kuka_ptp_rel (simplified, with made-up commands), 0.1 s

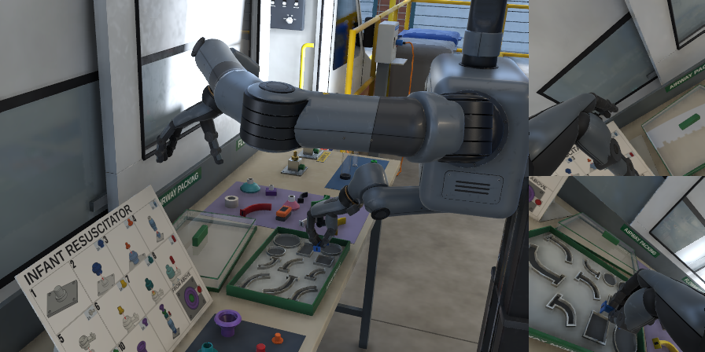R joints -41 13 -30 129 -35 -58 46, 339 -208 912, 5 -4 -100, 95 -30 6, 0, tips 17 38 123, 24 55 125, 6 54 124, -13 42 56. L joints 85 44 -68 89 -119 77 -115, 606 -7 1182, 0 0 -100, -100 0 0, 96, tips 17 13 122, 29 -106 123, 6 -107 125, -18 -107 121. Torso joints 800. Camera 185 1162 1624, 20 -91 -37, -97 -23 3

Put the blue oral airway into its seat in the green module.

R: PTP_REL {A1 1.29, A2 0.18, A3 -3.28, A4 -1.72, A5 -4.03, A6 -1.57, A7 4.46}
R: GRIP(0.0)
L: PTP_REL {A1 0.04, A2 -0.05, A3 0.01, A4 -0.05, A5 0.01, A6 0.04, A7 -0.01}
